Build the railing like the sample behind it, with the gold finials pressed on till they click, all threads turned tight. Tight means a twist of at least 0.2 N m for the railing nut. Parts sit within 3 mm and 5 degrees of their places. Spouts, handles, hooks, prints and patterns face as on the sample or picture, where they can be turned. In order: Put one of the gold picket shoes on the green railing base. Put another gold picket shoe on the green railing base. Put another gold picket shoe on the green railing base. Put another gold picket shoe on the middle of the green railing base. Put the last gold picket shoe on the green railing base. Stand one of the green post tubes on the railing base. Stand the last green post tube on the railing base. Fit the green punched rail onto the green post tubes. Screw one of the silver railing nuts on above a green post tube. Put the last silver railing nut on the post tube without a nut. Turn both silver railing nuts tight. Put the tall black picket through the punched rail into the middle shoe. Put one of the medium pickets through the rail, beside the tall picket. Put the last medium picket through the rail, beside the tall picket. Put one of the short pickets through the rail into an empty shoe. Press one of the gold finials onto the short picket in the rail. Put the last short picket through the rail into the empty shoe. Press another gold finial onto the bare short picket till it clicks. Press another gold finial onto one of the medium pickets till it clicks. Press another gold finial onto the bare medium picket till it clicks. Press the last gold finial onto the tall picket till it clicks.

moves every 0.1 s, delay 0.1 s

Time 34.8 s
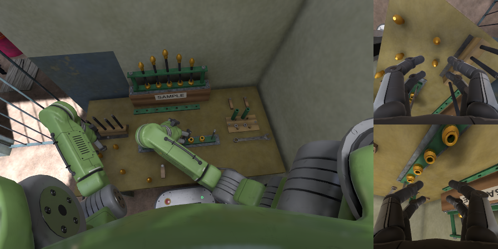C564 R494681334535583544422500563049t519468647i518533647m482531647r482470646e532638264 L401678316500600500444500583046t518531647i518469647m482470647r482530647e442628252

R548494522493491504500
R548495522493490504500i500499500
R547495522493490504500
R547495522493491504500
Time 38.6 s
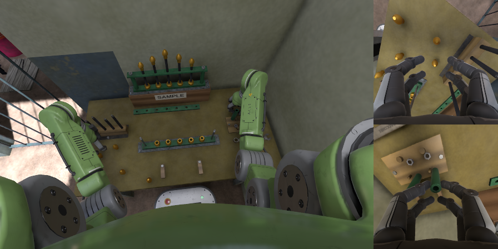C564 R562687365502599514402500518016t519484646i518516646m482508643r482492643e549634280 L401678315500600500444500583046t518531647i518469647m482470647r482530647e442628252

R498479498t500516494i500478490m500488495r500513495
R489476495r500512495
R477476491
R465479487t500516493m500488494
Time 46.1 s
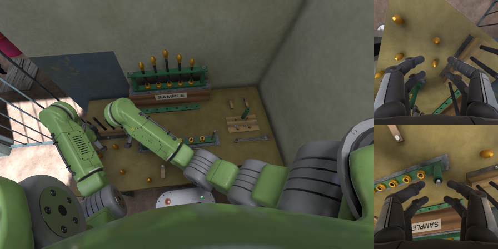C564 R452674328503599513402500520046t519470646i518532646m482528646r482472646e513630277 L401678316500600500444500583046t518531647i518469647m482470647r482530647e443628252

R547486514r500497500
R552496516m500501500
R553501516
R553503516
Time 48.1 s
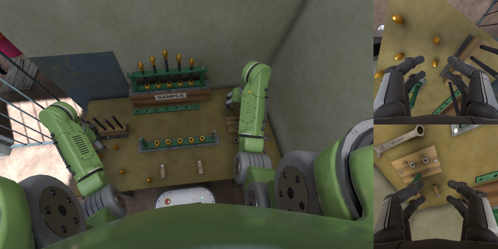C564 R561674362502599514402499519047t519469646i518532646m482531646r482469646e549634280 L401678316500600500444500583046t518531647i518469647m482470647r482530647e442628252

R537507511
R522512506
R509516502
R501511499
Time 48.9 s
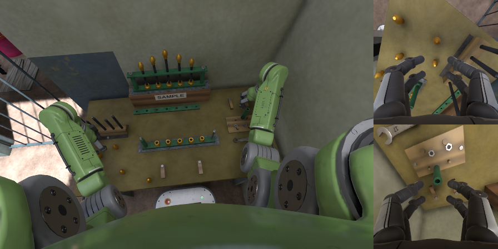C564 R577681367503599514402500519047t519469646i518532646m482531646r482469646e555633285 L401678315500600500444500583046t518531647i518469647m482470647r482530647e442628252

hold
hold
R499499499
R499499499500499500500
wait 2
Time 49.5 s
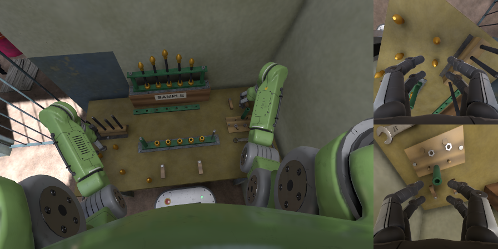C564 R577681367503599514402500519047t519469646i518532646m482531646r482469646e554633285 L401678315500600500444500583046t518531647i518469647m482470647r482530647e442628252

R497509499t500502500i500498500m500498500r500502500
R496517499501501500500t500508500i500492500m500492500r500508500
R497515499t500512500i500488500m500489500r500511500 L500500499
R499508500t500512500i500488500m500489500r500511500
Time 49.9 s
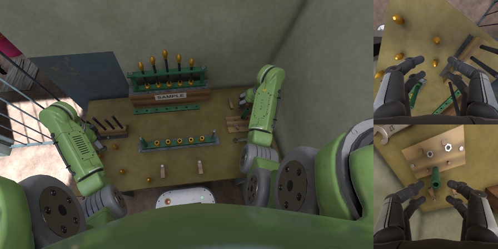C564 R576685367503599514402500519042t519472646i518529646m482528646r482471646e554634284 L401678315500600500444500583046t518531647i518469647m482470647r482530647e442628252

R499504499t500512500i500488500m500489500r500511500
Rt500505500i500490500m500490500r500510500
Rt500497500i500501500m500495500r500504500
R500498499t500500499i500498499m500499500
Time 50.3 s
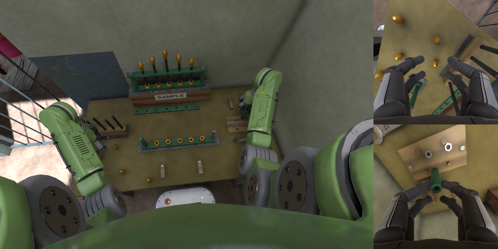C564 R576687367503599515402500519017t519484647i518517647m482515647r482485646e554635284 L401678315500600500444500583046t518531647i518469647m482470647r482530647e442628252

R500489499t500510497i500490496m500493497r500507497
R499479498t500517494i500480492m500484492r500517492
R491472493500499500500t500519492i500474488m500478489r500522489
R481469486500498500500i500473487m500485492r500515492
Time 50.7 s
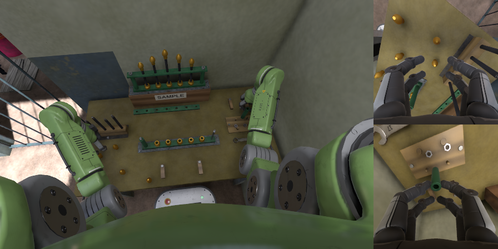C564 R575683367503599515402500519015t519485646i518516647m482507643r482493643e553634284 L401678315500600500444500583046t518531647i518469647m482470647r482530647e442628251

R471468478500497500500
R464470474500497500500i500474488m500486493
R462471472499497500500
R462471472499496500500
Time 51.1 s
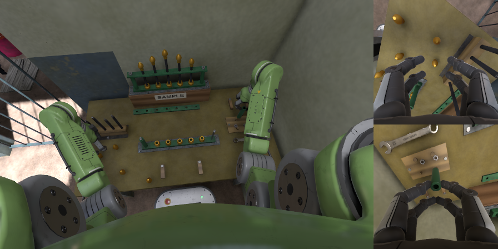C564 R564670359503599516401500515014t519486646i518516646m482505643r482494643e550634277 L401678315500600500444500583046t518531647i518469647m482470647r482530647e442628251

R462471473499496500500
R463472473499497501500
R463472472499497501500
R464473473499497501500
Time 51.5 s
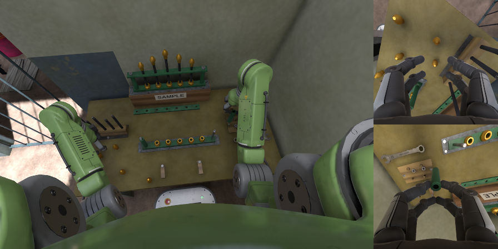C564 R547658347502599516401501510014t519486646i518516646m482505643r482494643e546631268 L401679315500600500444500583046t518531647i518469647m482470647r482530647e442628252

R468477476499497500500
R474484480499497500500
R483498487
R492510494
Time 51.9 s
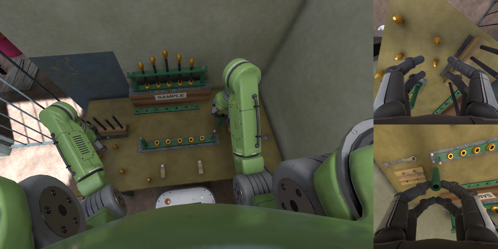C564 R533648337502599516400501506014t519486646i518516646m482505643r482494643e544625262 L401678316500600500444500583046t518531647i518469647m482470647r482530647e442628252

R498511497
R500506499
Re503482489
hold
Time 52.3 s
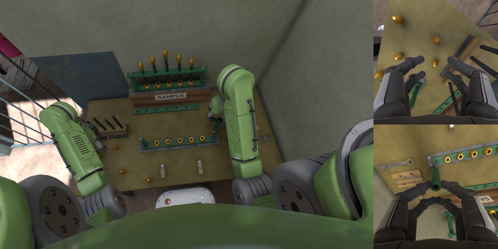C564 R531652336501599515400500506014t519486646i518516646m482505643r482494643e544627260 L401679316500600500444500583046t518531647i518469647m482470647r482530647e442628252

hold
hold
R500504500498500501500
R500509501497500502500
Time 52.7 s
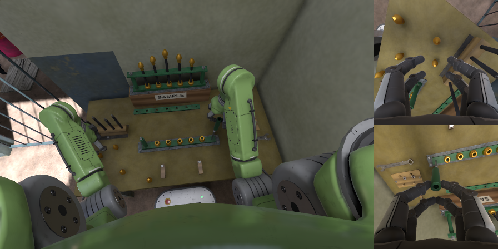C564 R531652336501599515400500506014t519486646i518516646m482505643r482494643e544627261 L401678316500600500444500583046t518531647i518469647m482470647r482530647e442628252

R501509501
R501507500e500502499
R500506499500500500500e501501498
R500508498e501501497
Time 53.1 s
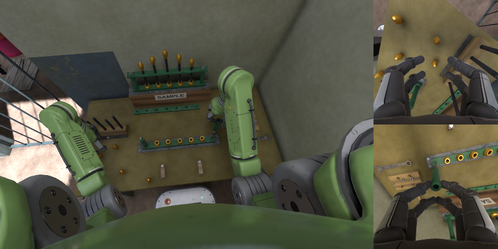C564 R531656336499599512400499506014t519486646i518516646m482505643r482494643e544629261 L401679316500600500444500583046t518531647i518469647m482470647r482530647e442628252

hold
R501507498
R501507498
hold
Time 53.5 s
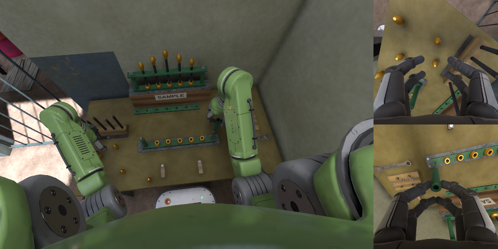C564 R531656337500599513400499506014t519486646i518516646m482505643r482494643e545628262 L401679316500600500444500583046t518531647i518469647m482470647r482530647e442628253

R500506498
R500501498
R501496497
R501491498
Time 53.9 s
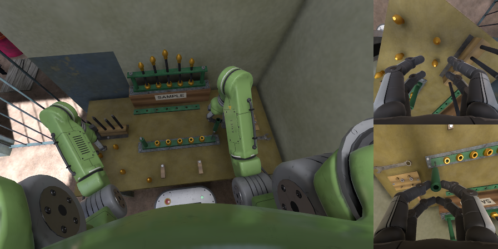C564 R531656337500599512400499506014t519486646i518515646m482505643r482494643e544628262 L401679316500600500444500583046t518531647i518469647m482470647r482530647e442628252

R500488499e500489499 Le500501500
R500490499e500489499 Le500502500
Re500494499 Le500502500
R501498498
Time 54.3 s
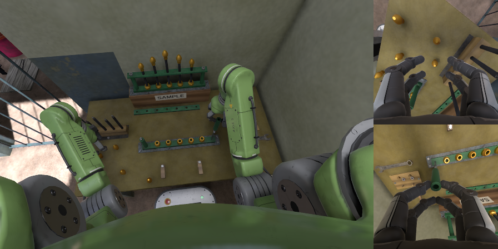C564 R531653336499599512400499506014t519486646i518516646m482505643r482494643e544625261 L401679316500600500444500583046t518531647i518469647m482470647r482530647e442629252

hold
hold
hold
R501504500
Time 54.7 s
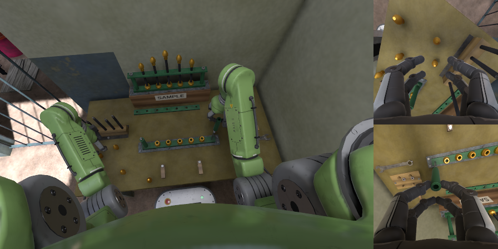C564 R531653336500599512400499506014t519486646i518516646m482505643r482494643e545625260 L401679316500600500444500583046t518531647i518469647m482470647r482530647e442629252

R501508500499500500500
R500508499
R500507499
R501507499
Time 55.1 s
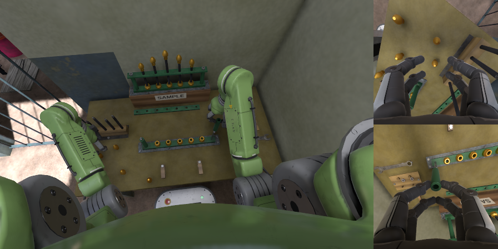C564 R531656336500599511400499506014t519486646i518516646m482505643r482494643e545626261 L401679316500600500444500583046t518531647i518469647m482470647r482530647e442629252

R501507498
R501504498
R500501499
hold
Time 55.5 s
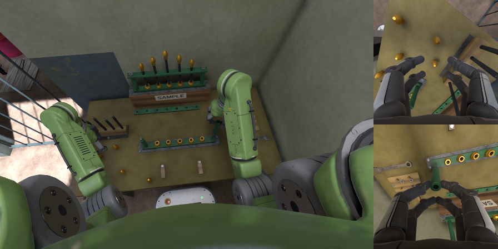C564 R531659336500599511400499506014t519486646i518516646m482505643r482494643e545628260 L401679316500600500444500583046t518531647i518469647m482470647r482530647e442629252

hold
R501508499e501500496 Le500501500
R501519499e501505494
R500528499 Le500497500
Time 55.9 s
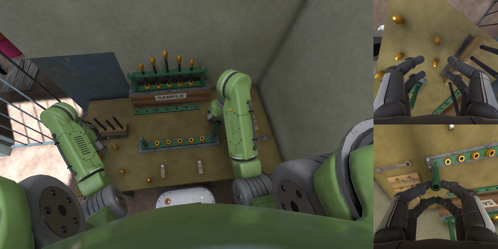C564 R531662336500599511400499506014t519486646i518516646m482505643r482494643e545629259 L401679316500600500444500583046t518531647i518469647m482470647r482530647e442630252

R501534499
R501537499
R501534500
R501526500
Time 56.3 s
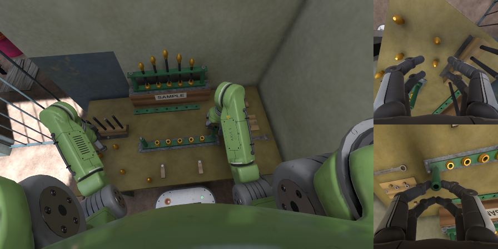C564 R531674336500599511400499506014t519486646i518516646m482505643r482494643e545633257 L401679316500600500444500583046t518531647i518469647m482470647r482530647e442628252

R502518501
R502511501
R502506501
hold
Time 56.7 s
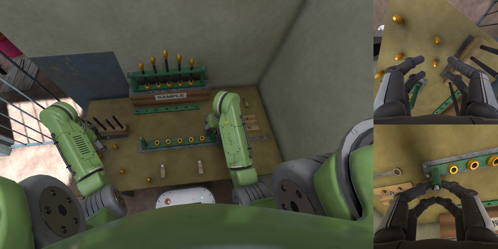C564 R531683336499599511400499506014t519486646i518516646m482505643r482494643e546636255 L401679316500600500444500583046t518531647i518469647m482470647r482530647e442628252

hold
hold
Rt500509497i500486495m500493497r500507497
R502501501t499500500i500499500m500499500r500501500
Rt500499500i500501500m500501500r500499500
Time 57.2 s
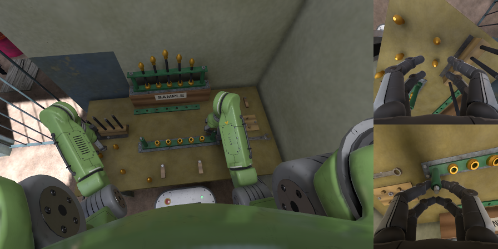C564 R531684336499599511400499506015t519486646i518517647m482506643r482494643e546636255 L401679316500600500444500583046t518531647i518469647m482470647r482530647e443628252

R501499501t500498500i500501500m500501500r500499500
R501490500500502500500t500498500i500501500m500502500r500498500
R500479499500504500500t500497500i500502500m500502500r500498500
R498474498499510500500t500492500i500507499m500512501r500489501
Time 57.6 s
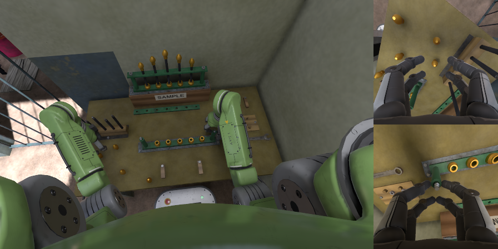C564 R531681336500599511400499508020t519483646i518519647m482508644r482492643e545635255 L401679316500600500444500583046t518531647i518469647m482470647r482530647e442628252

R496474497499515500500m500514502r500487502
R494475496498518500500i500504500m500512502r500488502
R491476495498518500500t499499500m500507502r500493502
R486480493498518501500m500504501r500496501
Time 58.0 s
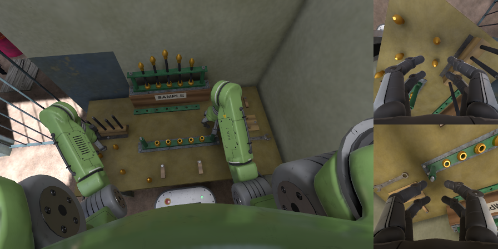C564 R529669335502600509405499531034t519476647i518525646m482521645r482479645e545632258 L401679316500600500444500583046t518531647i518469647m482470647r482530647e442628252

R482487491498518501500i500499500e498491504 Le500501500
R481499491498518501500e498495502
R482510491498518501500e499503500
R487519493498518501500
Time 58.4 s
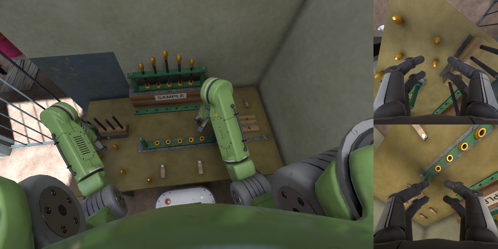C564 R521667332503600506417499556033t518476647i518525647m482524646r482476646e544630260 L401679316500600500444500583046t518531647i518469647m482470647r482530647e442629252

R492523495499518501500
R495525497499518502500
R497525498499518502500m500501500r500499500
R499526498499518502500
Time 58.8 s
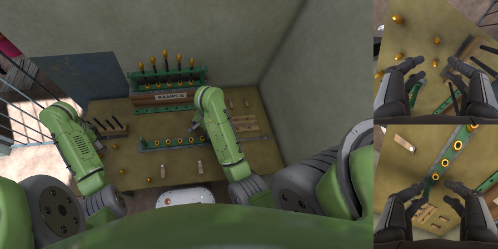C564 R517677330503600502436500577033t518476647i518524647m482524646r482476646e544634260 L401679316500600500444500583046t518531647i518469647m482470647r482530647e442629252

R499526498499518502500
R500526498499518501500
R500525499500517501500
R500523499500511501500
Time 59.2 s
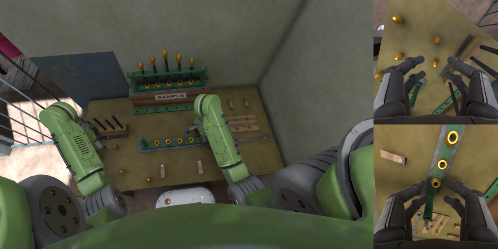C564 R517689330501600500459501591033t518476647i518524647m482525646r482475646e544639259 L401679316500600500444500583046t518531647i518469647m482470647r482530647e442629252

R501519499500505501500
R501512499
R501505499
R501502499
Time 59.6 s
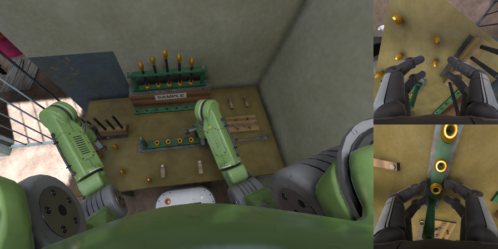C564 R517696330500600499466501594033t518476647i518524647m482525646r482475646e544640258 L401679316500600500444500583046t518531647i518469647m482470647r482530647e442629252

hold
hold
hold
R501505500501500500500t500505500i500495500m500496500r500504500
R502510500
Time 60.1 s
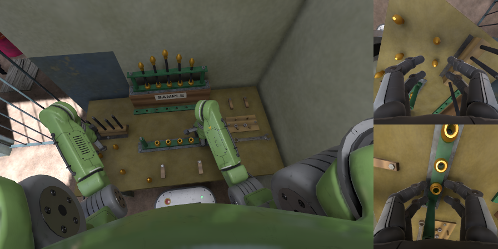C564 R517696330500600500466500594033t518476647i518524647m482525646r482475646e544640258 L401679316500600500444500583046t518531647i518469647m482470647r482530647e442629252

R502512500m500496500r500504500
R501511499t500503499i500496499m500496499r500504499
R498506498t500507498i500490497m500490497r500510497
R495501497t500499500i500500501m500499500r500500501
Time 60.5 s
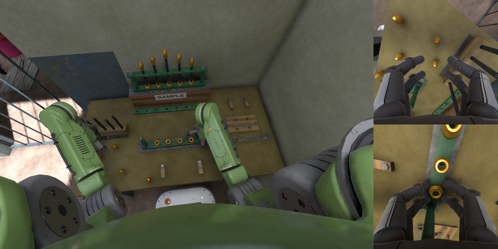C564 R517701330500600500466500594022t518481646i518519646m482520646r482480646e545641258 L401679316500600500444500583046t518531647i518469647m482470647r482530647e442629252

R495499496i500503501
R496500497m500504502
R498500498
hold
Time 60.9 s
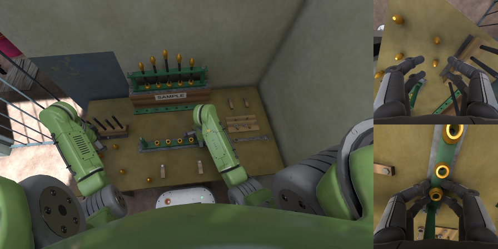C564 R515702329500600501466500594022t518481646i518519647m482519646r482481647e545641257 L401679316500600500444500583046t518531647i518469647m482470647r482530647e442629252

R500499499
hold
R500498499
R501492499
R502486499
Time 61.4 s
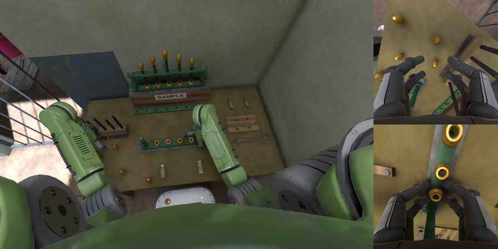C564 R515701329500600500466500594023t518480646i518519647m482520647r482480647e545641257 L401679316500600500444500583046t518531647i518469647m482470647r482530647e442629252

R499483499
R495483499
R485487499500502500500
R477494498499503500500
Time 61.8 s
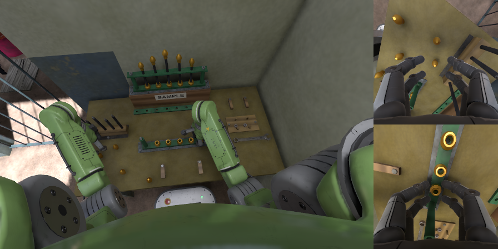C564 R513694329500600501466499594023t518480646i518519647m482520647r482480647e544640258 L401679316500600500444500583046t518531647i518469647m482470647r482530647e442629252

R476501498
R481508497
R490513498
R497516499
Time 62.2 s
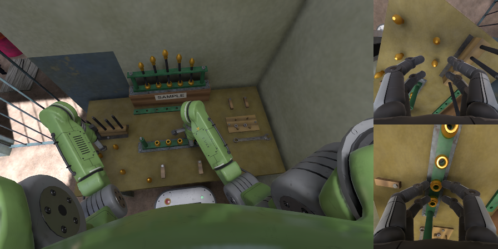C564 R504696328501600500468501595023t518480646i518519647m482520647r482480647e542640261 L401679316500600500444500583046t518531647i518469647m482470647r482530647e443629252

R501514499
R501511498
R498506498
R494501498
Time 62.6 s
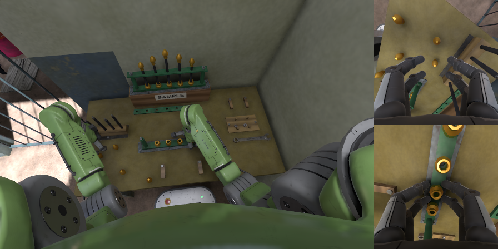C564 R503702328500600499468501595023t518480646i518519647m482520647r482480647e542641261 L401679316500600500444500583046t518531647i518469647m482470647r482530647e442629252

R494499498
R496499498
hold
R500500499
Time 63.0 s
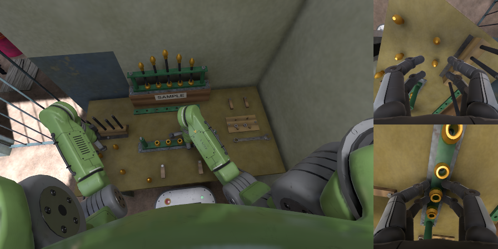C564 R501702327500600500468500595023t518480646i518519647m482520647r482480647e541641262 L401679316500600500444500583046t518531647i518469647m482470647r482530647e442629252

hold
hold
R501492499
R501485499
R499482500
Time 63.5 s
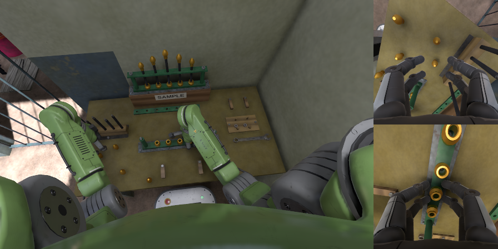C564 R501699327500600500468500595023t518480646i518519647m482520647r482480647e541641262 L401679316500600500444500583046t518531647i518469647m482470647r482530647e442629252

R495482499
R485487498500499501500
R477494498500498501500
R476501498
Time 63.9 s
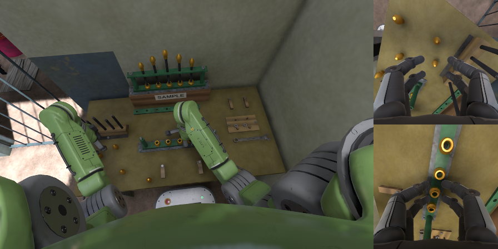C564 R496693327499600500467500595023t518480646i518519647m482520647r482480647e540640263 L401679316500600500444500583046t518531647i518469647m482470647r482530647e442629252

R481508498
R489513499
R497516499
R501515499
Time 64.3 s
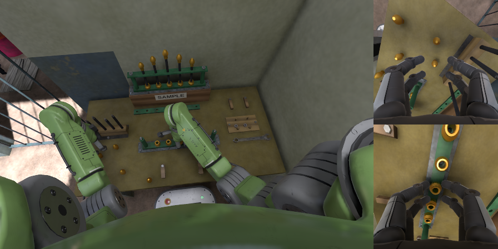C564 R489698327500600500467500594023t518480646i518519647m482520647r482480647e537640266 L401679316500600500444500583046t518531647i518469647m482470647r482530647e443629252

R501511499
R499505499
R496501497
R495499497
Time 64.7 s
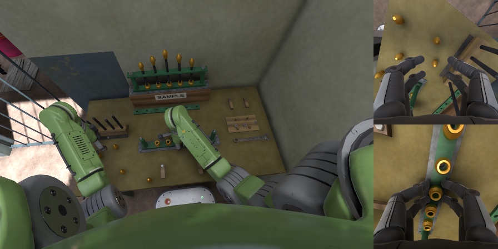C564 R489702327499600500467500594023t518480646i518519647m482520647r482480647e537641266 L401679316500600500444500583046t518531647i518469647m482470647r482530647e442629252

R496499498
hold
R500500499
hold
hold
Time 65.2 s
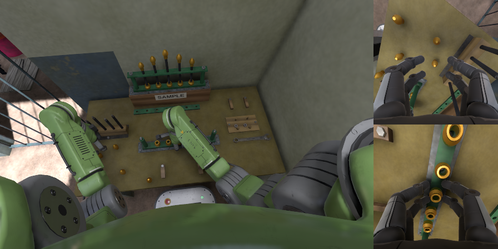C564 R487702326499600500467500594023t518480646i518519647m482520647r482480647e536640266 L401679316500600500444500583046t518531647i518469647m482470647r482530647e442629252

Rr500501500
hold
R501496499
R502489499
R501483499
R498481499
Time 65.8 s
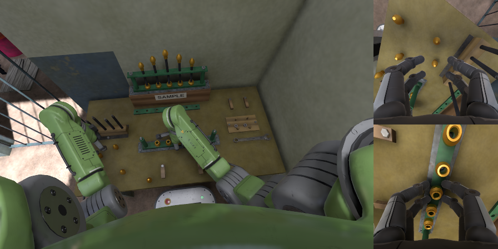C564 R488699326499600500467500594023t518480646i518519647m482520647r482481647e537640266 L401679316500600500444500583046t518531647i518469647m482470647r482530647e443629252

R490485499500497499500
R480490499500493499500
R475497498500493499500
R477504498
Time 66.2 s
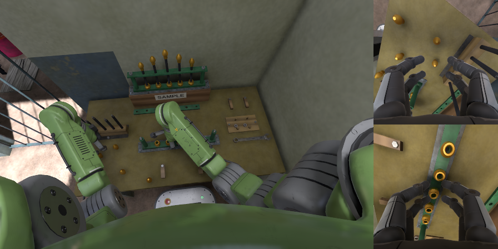C564 R481693326500600500461500592023t518480646i518519647m482520647r482481647e533639268 L401679316500600500444500583046t518531647i518469647m482470647r482530647e442629252

R484511498
R494515499
R500515499
R502513499
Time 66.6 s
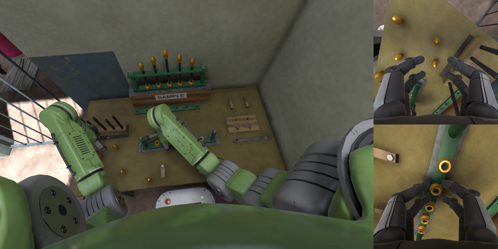C564 R476699325501600500459501591023t518480646i518519647m482520647r482481647e530638271 L401679316500600500444500583046t518531647i518469647m482470647r482530647e443629252

R500508498
R497503498
R496500497
R497499497
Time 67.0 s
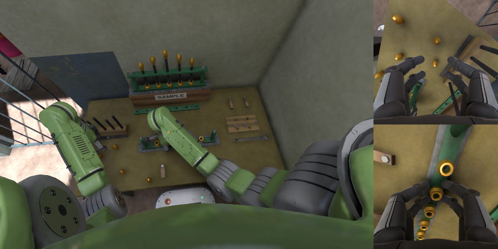C564 R475702325501600500459500591023t518480646i518519647m482520647r482481647e529639271 L401679316500600500444500583046t518531647i518469647m482470647r482530647e442629252

R498499497
hold
hold
hold
hold
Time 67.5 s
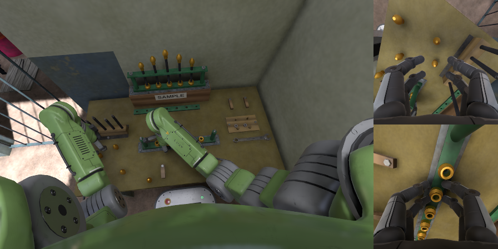C564 R474702324500600500459500591023t518480646i518519647m482520647r482481647e529639271 L401679316500600500444500583046t518531647i518469647m482470647r482530647e443629252

hold
hold
R502500500
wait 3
R501492499
